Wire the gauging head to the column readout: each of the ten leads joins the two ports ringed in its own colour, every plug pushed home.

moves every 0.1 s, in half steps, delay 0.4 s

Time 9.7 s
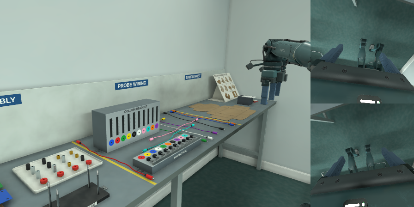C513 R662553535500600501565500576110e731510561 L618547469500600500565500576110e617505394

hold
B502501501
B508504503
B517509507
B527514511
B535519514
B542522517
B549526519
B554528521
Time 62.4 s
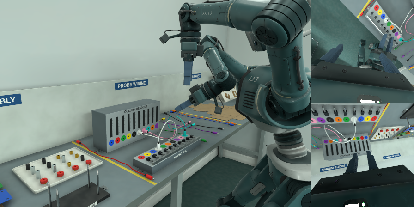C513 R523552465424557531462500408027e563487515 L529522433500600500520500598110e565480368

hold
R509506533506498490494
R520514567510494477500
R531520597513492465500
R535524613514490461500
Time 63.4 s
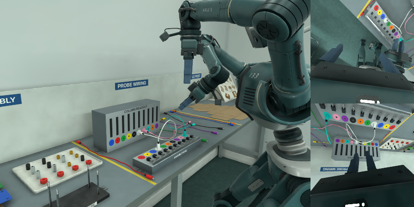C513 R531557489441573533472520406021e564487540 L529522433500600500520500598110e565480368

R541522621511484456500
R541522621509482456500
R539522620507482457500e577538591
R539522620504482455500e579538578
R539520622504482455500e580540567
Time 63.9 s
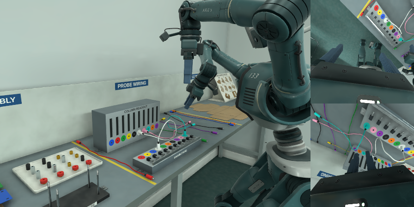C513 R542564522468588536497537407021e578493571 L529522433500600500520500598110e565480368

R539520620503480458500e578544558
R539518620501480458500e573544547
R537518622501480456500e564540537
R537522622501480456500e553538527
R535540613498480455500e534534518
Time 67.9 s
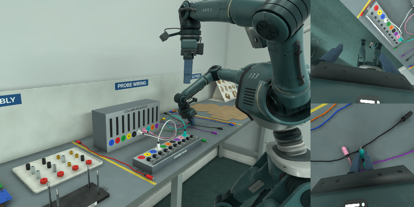C513 R562605586543583536565499424013e599526596 L529522433500600500520500598110e565480368

R413406493484422511500e503464495
R408428459491418511500e480464487
R413462422496424509500e457472479
R420490397500432508500e443478472
R425506384502438508500
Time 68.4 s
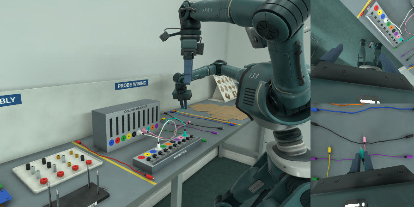C513 R544578588515592537595496470013e604517597 L529522433500600500520500598110e565480368

R426508381505440509500
R429510383509442510500
R428508381513442509500
R426508381517442508500e421488430
R428512387519444509500
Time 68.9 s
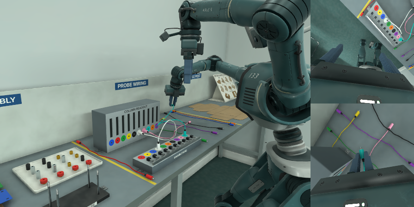C513 R523574562485591538595503531013e588511588 L529522433500600500520500598110e565480368

R444542409517456508500
R460576436512470505500
R478592471505484503500
R490590492
R496576507
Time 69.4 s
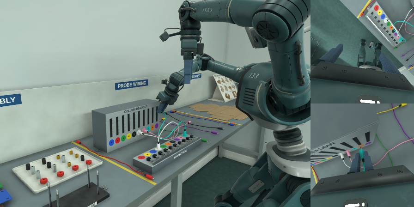C513 R505578533460584538569501572013e568511571 L529522433500600500520500598110e565480368

R496560507
R497536505
hold
hold
hold
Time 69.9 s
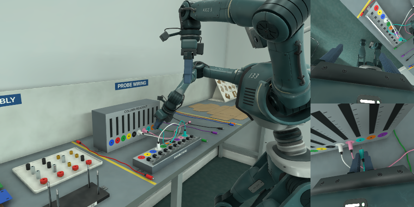C513 R501599530456582537564500577013e562522566 L529522433500600500520500598110e565480368

hold
hold
hold
hold
hold
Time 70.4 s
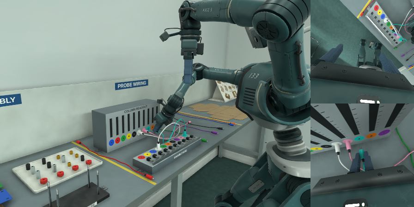C513 R501601530456582537564500577013e562523566 L529522433500600500520500598110e565480368

R485500512
R473500522
R471500524
R478500518
R481500515
R483500515
R478498518
R475498521
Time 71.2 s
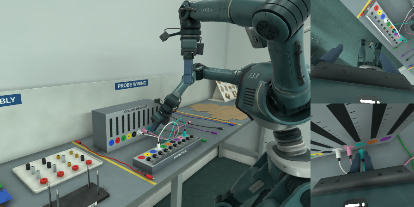C513 R496601534456582537564500577013e562523567 L529522433500600500520500598110e565480368

R478500518
hold
hold
hold
R490498509
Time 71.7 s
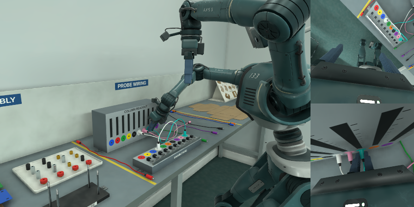C513 R494601535458584535564499577013e563524567 L530522433500600500520500598110e565480368

R499498502504502505514
hold
R503502497
hold
R503496497
R513474488
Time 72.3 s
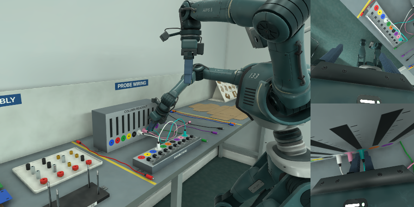C513 R494601536457583536565500576023e562524567 L529522433500600500520500598110e564480368

R523446479500500500494e507462502
R525422479
R522408488
R525402508498508499500
R534406532495520495500
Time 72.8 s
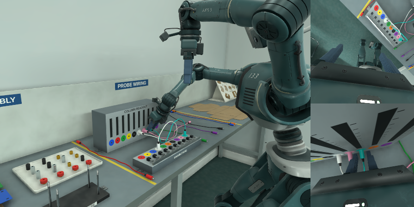C513 R496598534457582537564500577027e563520567 L529522433500600500520500598110e565480368

R557440565492536492500
R577480591489548491500
R589504604492556492500
R589506604494558493500e565504557
R590506604498558492500e566504551
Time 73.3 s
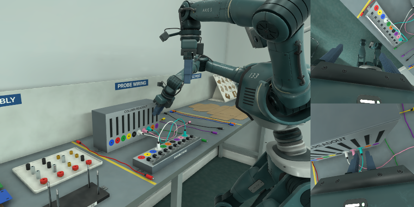C513 R504574536461584538571501570021e571509574 L529522433500600500520500598110e565480368

R591506606500558492500e569510548
R590506604504558493500e570516545
R590506604509558494500e569518539
R590504604513558494500e570518535
R589506604515556496500e569522531
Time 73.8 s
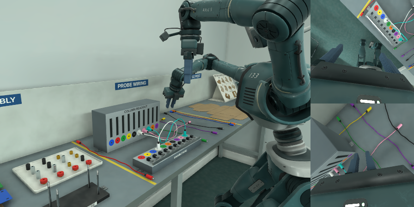C513 R527574562488588545596499528021e589510589 L529522433500600500520500598110e565480368

R583522598518556497500e556526524
R576546587520554497500
R553580556520544497500
R526602528516534500500
R508596508513522501500
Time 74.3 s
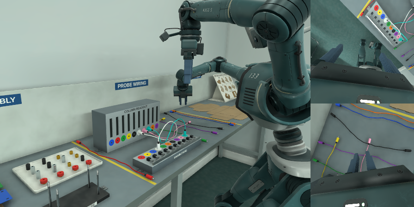C513 R550576589517584551597495477021e607516597 L529522433500600500520500598110e565480368

R503574503508514500500
R502540499
R501514498502502499500
R499500498
hold
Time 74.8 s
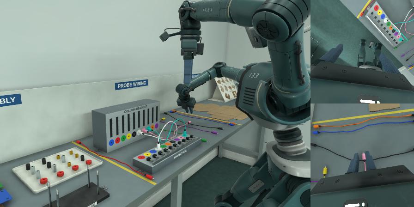C513 R560597600535576555585500447021e602524597 L529522433500600500520500598110e565480368

hold
hold
hold
hold
hold
R499522502498500501500
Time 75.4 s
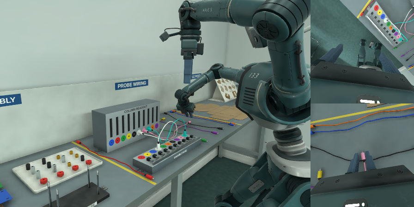C513 R560600600536575555583500445021e601524597 L529522433500600500520500598110e565480368

R499544502
R499554502e484526496
R498548501e489526497
R498530501
hold
R500500500
R500500500501500502480
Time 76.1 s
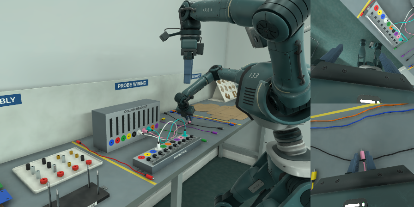C513 R560608600536576554583500445021e598529596 L529522433500600500520500598110e565480368

hold
hold
hold
hold
hold
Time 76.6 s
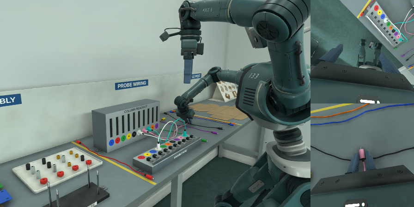C513 R559611600536576555583501445016e598530596 L529522433500600500520500598110e565480368

R494470493
R489438489501504504500
R486408487503510518500
R488398487506518531500
R484402463511526547500
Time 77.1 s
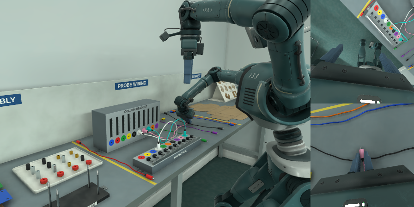C513 R559609600536576555583501445012e598529596 L529522433500600500520500598110e565480368

R480418433511532555500
R474440405507536558500e490476494
R471456388505536557500
R472466381501536556500
R472468381499536556500
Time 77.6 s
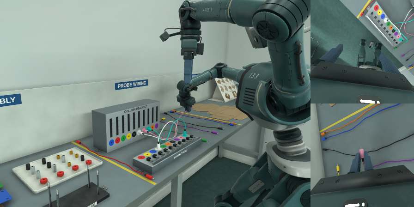C513 R555585591519582555568529432012e607523598 L529522433500600500520500598110e565480368

R472466381495536557500e429472461
R469466380493536558500e424448448
R470466382491536558500e422432434
R470464382489536557500e422430420
R470464384486536556500e426436412
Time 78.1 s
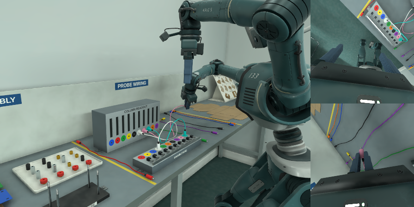C513 R547575561492584554521554418012e593516593 L529522433500600500520500598110e565480368

R472466383482536557500e433446404
R470480384479536560500e436452395
R473504393477534560500e438474393
R480550427477530554500e440516417
R488590464479524543500e445556444
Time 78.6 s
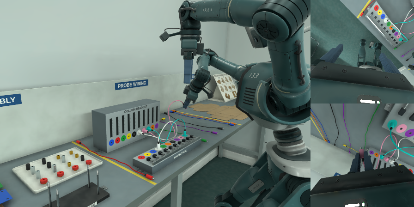C513 R539565530466579551468542415012e574500572 L529522433500600500520500598110e565480368

R495600489484516531500e456568466
R499586498489510522500e467560476
R500568500
R500554500497502505500
R500532500
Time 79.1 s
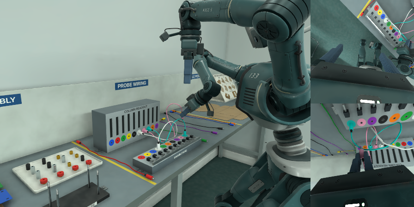C513 R535579513445568548438506422012e559505552 L529522433500600500520500598110e565480368

hold
hold
R500500500
hold
hold
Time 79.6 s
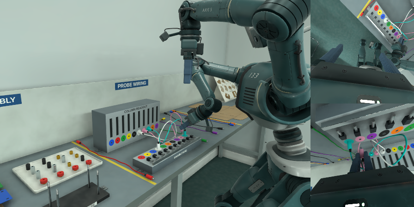C513 R535591513443566548436500423012e555514549 L529522433500600500520500598110e565480368

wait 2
R498520501
R498538499502500501500
R498542499
R499534498501500502500
R500528500
R502530499
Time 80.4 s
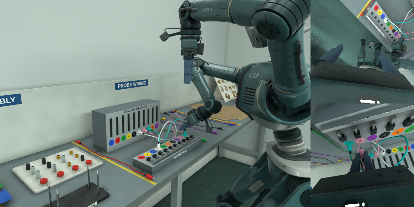C513 R534595513443566548436500423012e554517548 L529522433500600500520500598110e565480368

hold
R502520499
R500518500
hold
R500516500
